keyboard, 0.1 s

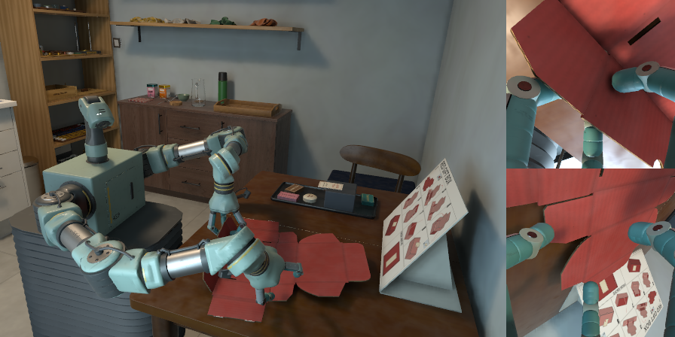R 79 554 758, 37 69 62, 36 -72 59, 76, tips 0 -45 146, 40 23 147, -40 23 146. L -71 601 1037, 0 100 0, 93 0 -36, 11, tips 0 29 132, 6 1 132, -6 0 132. Base. Camera 620, 1 34 94, 100 -4 0

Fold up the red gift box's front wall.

L> x11 index 1 0 0
